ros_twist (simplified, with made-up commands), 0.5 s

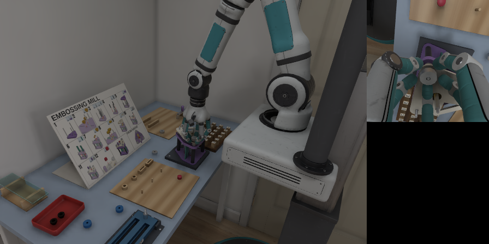R 374 -4 140, 0 0 -100, 82 -58 0, 33, tips 0 -25 146, 24 -7 146, 15 21 146, -15 19 146, -24 -8 147. Base. Camera -65 792 686, 47 -75 -46, -83 -55 5

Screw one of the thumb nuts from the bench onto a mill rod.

twist: {linear: {x: -0.001, y: 0.000, z: 0.001}, angular: {x: 0.00, y: 0.01, z: 1.98}}
gripper: {position: 0.035}
thumb: {thumb_x: 0.000, thumb_y: 0.000, thumb_z: 0.000}
index: {index_x: 0.000, index_y: 0.000, index_z: 0.000}
middle: {middle_x: 0.000, middle_y: 0.000, middle_z: 0.000}
ring: {ring_x: 0.000, ring_y: 0.002, ring_z: 0.000}
little: {little_x: 0.000, little_y: 0.000, little_z: 0.000}
cmd_vel: {linear: {x: 0.000, y: 0.001}, angular: {z: 0.001}}
